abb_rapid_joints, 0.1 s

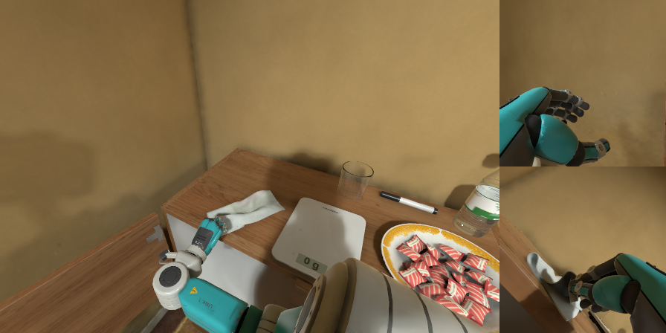R joints 15 12 -5 84 -78 -88 88, 334 -346 822, 9 -80 -59, 6 -58 81, 0, tips 10 34 81, 13 37 84, 3 33 84, -8 29 80, -17 30 72. L joints -19 19 5 106 65 3 5, 339 210 792, 76 -44 -47, -64 -63 -44, 35, tips 10 -9 82, 14 -53 83, 2 -54 83, -8 -54 80, -18 -55 72. Torso joints 313. Head -60 33. Camera 90 -77 1223, 42 -73 -55, -87 -50 0
T_ROB_R: MoveAbsJ [15.1,12.2,-5.5,84.0,-78.1,-87.9,88.1], vmax, fine, tool0;
T_ROB_R: g_MoveTo 0.0;
T_ROB_R: Set_thumb [9.8,33.8,81.3];
T_ROB_R: Set_index [12.7,36.7,83.6];
T_ROB_R: Set_middle [3.2,33.3,83.9];
T_ROB_R: Set_ring [-8.3,28.7,80.5];
T_ROB_R: Set_little [-17.3,30.0,72.3];
T_ROB_L: MoveAbsJ [-18.7,18.9,4.8,105.7,65.3,2.9,4.8], vmax, fine, tool0;
T_ROB_L: g_MoveTo 34.7;
T_ROB_L: Set_thumb [9.6,-8.9,81.9];
T_ROB_L: Set_index [14.0,-53.3,82.6];
T_ROB_L: Set_middle [2.4,-53.7,82.8];
T_ROB_L: Set_ring [-8.3,-53.7,80.3];
T_ROB_L: Set_little [-18.3,-54.9,72.3];
Set_torso [312.8];
Set_head [-60.0,33.0];

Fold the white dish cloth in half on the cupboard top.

T_ROB_R: MoveAbsJ [12.9,15.5,-2.5,91.7,-74.5,-85.7,82.4], vmax, fine, tool0;
T_ROB_R: Set_thumb [12.6,51.0,72.8];
T_ROB_R: Set_index [12.8,23.4,78.3];
T_ROB_R: Set_middle [3.2,26.0,80.0];
T_ROB_R: Set_little [-17.7,30.7,72.3];
T_ROB_L: g_MoveTo 34.6;
T_ROB_L: Set_thumb [9.7,-8.8,81.9];
T_ROB_L: Set_index [13.9,-52.9,82.6];
T_ROB_L: Set_middle [2.4,-53.1,82.8];
T_ROB_L: Set_ring [-8.2,-53.3,80.3];
T_ROB_L: Set_little [-18.3,-54.8,72.3];
